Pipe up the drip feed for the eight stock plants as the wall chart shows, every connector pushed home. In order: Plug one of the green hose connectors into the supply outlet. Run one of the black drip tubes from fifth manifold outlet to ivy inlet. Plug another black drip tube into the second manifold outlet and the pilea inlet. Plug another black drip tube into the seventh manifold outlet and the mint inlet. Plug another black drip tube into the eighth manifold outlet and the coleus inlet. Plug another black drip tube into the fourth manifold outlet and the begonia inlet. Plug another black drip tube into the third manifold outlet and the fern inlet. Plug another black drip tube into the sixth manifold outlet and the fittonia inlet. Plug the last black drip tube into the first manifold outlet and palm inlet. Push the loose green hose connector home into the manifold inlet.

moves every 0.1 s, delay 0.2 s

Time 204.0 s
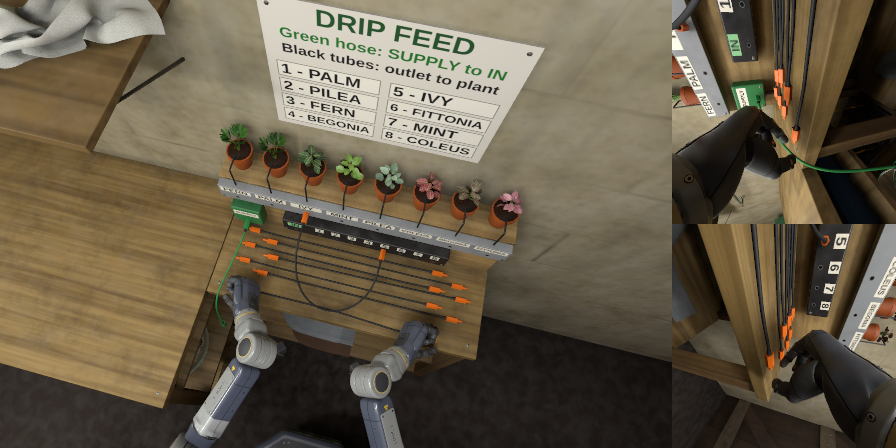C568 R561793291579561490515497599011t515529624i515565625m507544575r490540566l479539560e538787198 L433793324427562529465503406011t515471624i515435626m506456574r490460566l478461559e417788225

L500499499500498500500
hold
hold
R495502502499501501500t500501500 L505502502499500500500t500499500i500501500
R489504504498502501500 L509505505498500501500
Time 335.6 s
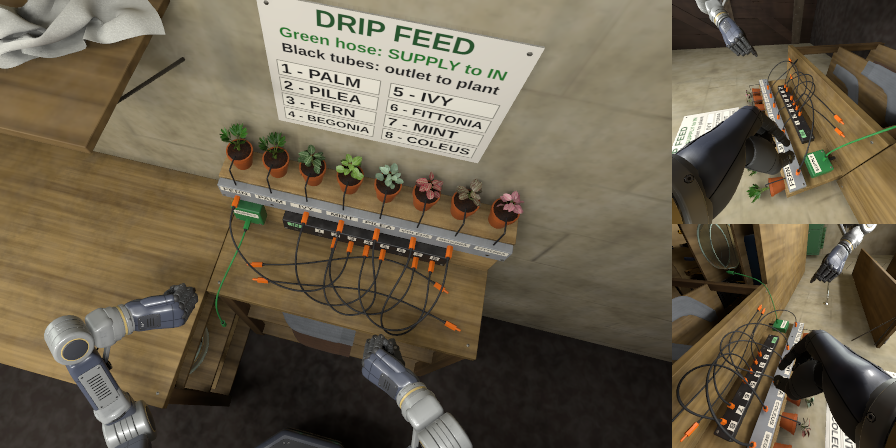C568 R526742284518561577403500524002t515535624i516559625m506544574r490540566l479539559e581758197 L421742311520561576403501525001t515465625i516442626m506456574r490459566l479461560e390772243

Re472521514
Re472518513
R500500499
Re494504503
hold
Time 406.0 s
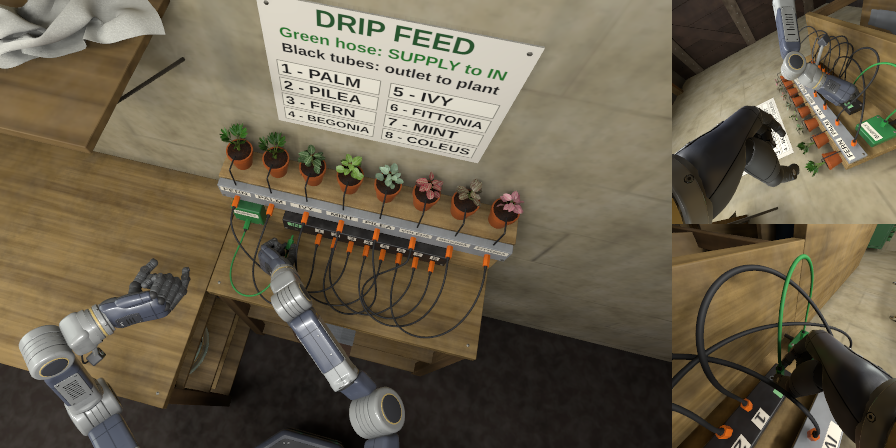C568 R471779349537553576408531523000t516537624i516559625m506545563r490543556l478542550e523765249 L420715315524526593403500525032t515486624i515421625m506456574r490460566l478461560e370770254

R501499498
R501502500
R502506504499499500500
R503509506
R503509506499499501500
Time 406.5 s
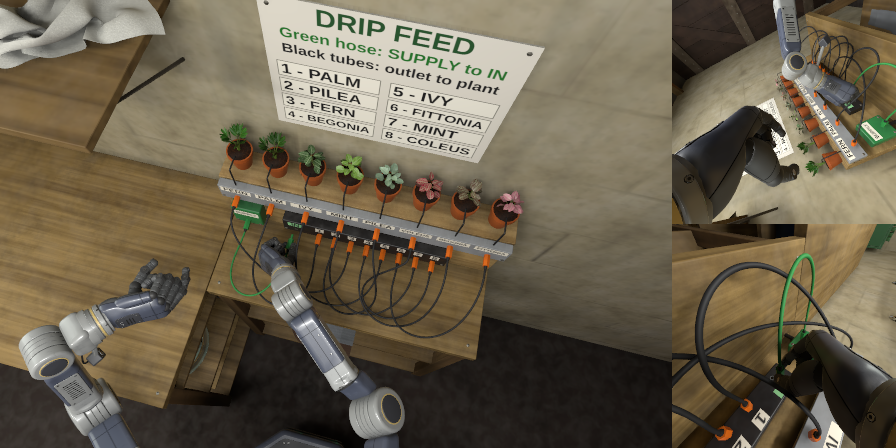C568 R472780350536553576408531522000t515537625i516560626m506545563r490543556l478542550e522765249 L420715315524526593403500525032t515486624i515421625m506456574r490460566l478461560e370770254

R502508505
R502504505
R501500503
hold
R501499499
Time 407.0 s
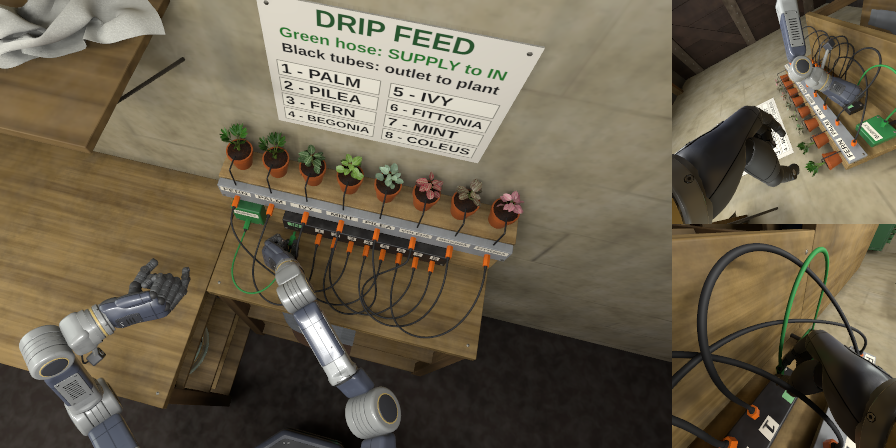C568 R472784353535555576407531521000t515537625i516560626m506545563r490543556l478542550e520764250 L420715315524526593403501525032t515486624i515421625m506456574r490460566l478461560e370770254

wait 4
R501499498
hold
R501499498
hold
hold
R501499500500501500500
R501499501
R500499501501501500500
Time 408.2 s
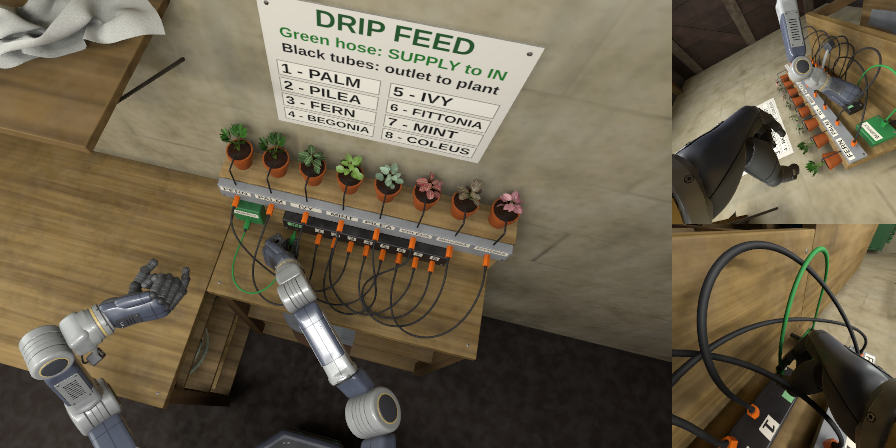C568 R473784353535555576407531521000t515537625i516560626m506545563r490543556l478542550e521765249 L420715315524526593403501525032t515486624i515421625m506456574r490460566l478461560e370770254

R501499501
R502499502
R502499502
R501499501
R501499501
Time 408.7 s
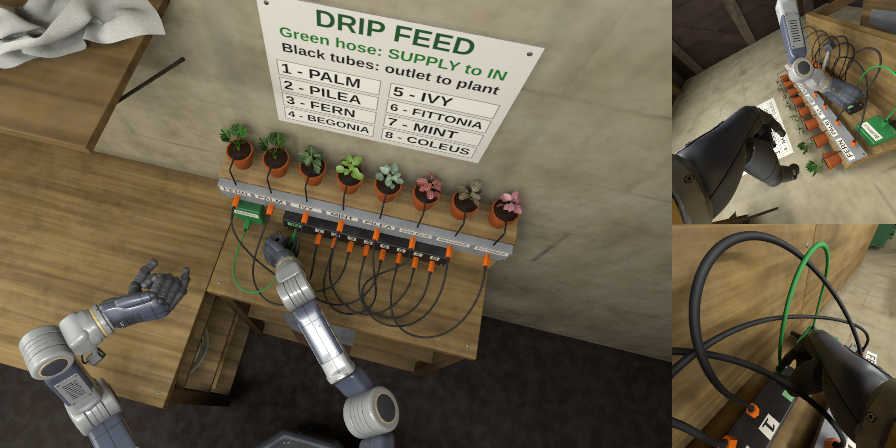C568 R473784355537554576408531523000t515537625i516560626m506545563r490543556l478542550e519763250 L420715315524526593403501525032t515486624i515421625m506456574r490460566l478461560e370770254

R502499502
R503499503
R503499503
R504499503
hold
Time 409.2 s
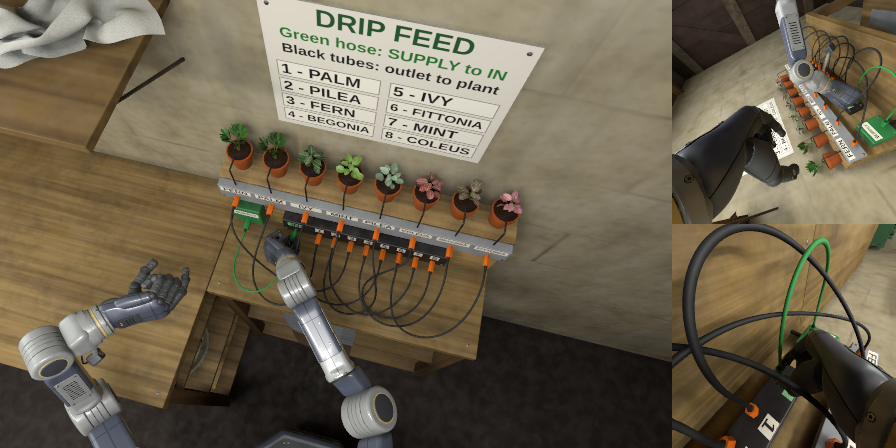C568 R473784356536554576408531523000t516537625i516559626m506545563r490543556l478542550e518763250 L420715315524526593403500525032t515486624i515421625m506456574r490460566l478461560e370770254

hold
Rt501521491i503479491l500500501
R504500502t503533483i506468483m500500501r500500501
R505500503t504539478i508462478
R505499504i508462477
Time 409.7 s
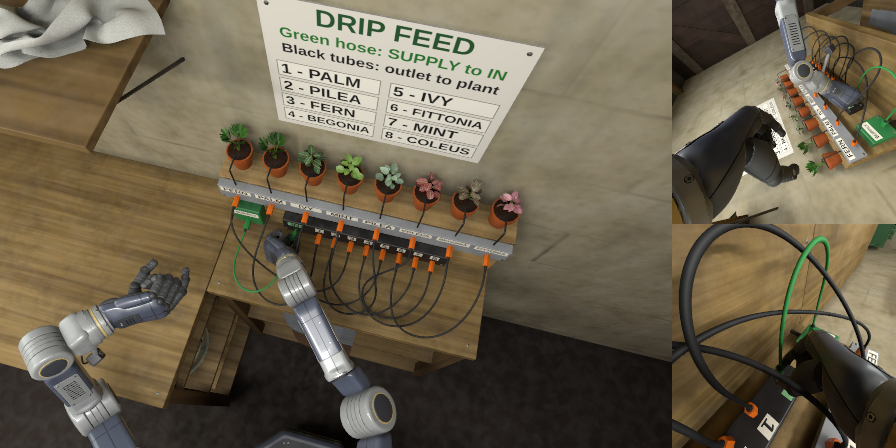C568 R473784356536554576407531522000t516537625i516559625m506545563r490543556l478542551e518762250 L420715315524526593403501525032t515486624i515421625m506456574r490460566l478461560e370770254

R506499505i508461477m500500499r500500499
R506499506t504538478
R507500507
R508500507
R508500508
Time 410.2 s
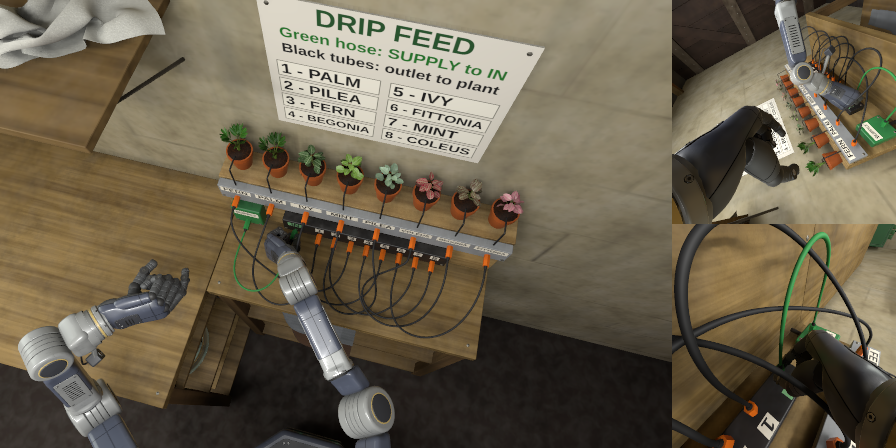C568 R474784357536555576407531522000t517539624i516560625m506545563r490543556l478542551e517761250 L420715314524526594403500525032t515486624i515421625m506456574r490460566l478461560e370770254

R508500509
hold
hold
R505500504
R502499500
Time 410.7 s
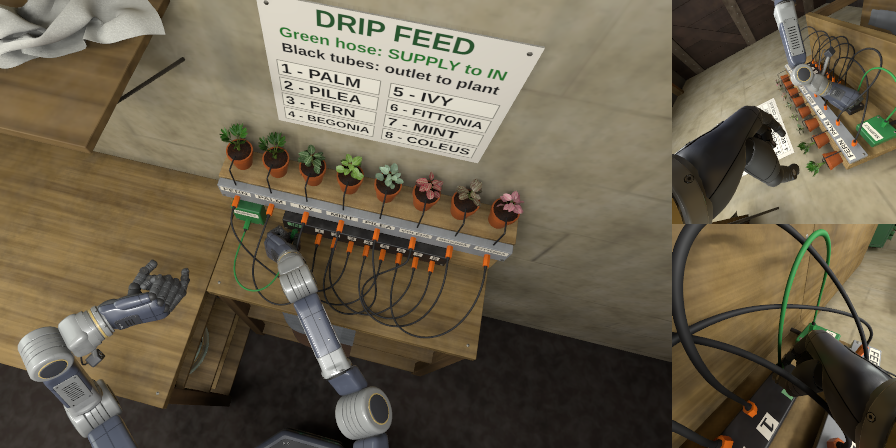C568 R474784358536555575407531522000t519539624i517560625m506545563r490543556l478542551e516760250 L420715314524526594403500525032t515486624i515421625m506456574r490460566l478461560e370770254

R501499498
R501499496
R501499496
hold
Rt505538478l501500499
